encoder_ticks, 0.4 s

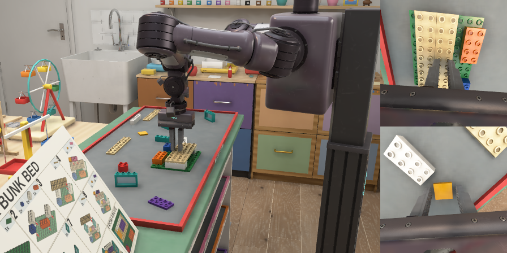R joints 92 20 -128 37 -67 31 -122, 647 -317 22, 0 1 -100, 82 -58 -1, 43. L joints 105 41 -117 118 -69 1 88, 401 154 55, 0 0 -100, 98 22 0, 14. Torso joints 687. Base. Camera -184 1219 530, 43 -85 -32, -89 -45 0
3095,2280,591,2468,1291,2397,656,43,3240,2512,716,3395,1259,2065,3046,14,687,0,0,2048

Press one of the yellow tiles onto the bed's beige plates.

3096,2281,593,2472,1291,2395,658,20,3239,2514,715,3395,1259,2064,3045,14,687,0,0,2048
